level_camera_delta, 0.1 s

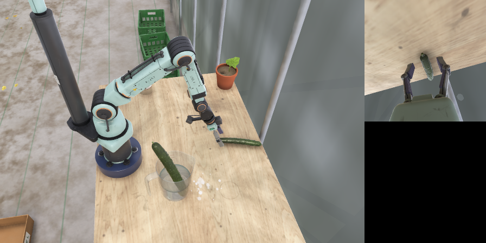R 153 890 723, 45 89 -3, 6 0 100, 54. Camera 920, 0 74 67, 100 0 0

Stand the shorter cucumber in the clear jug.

R504509500500500500500
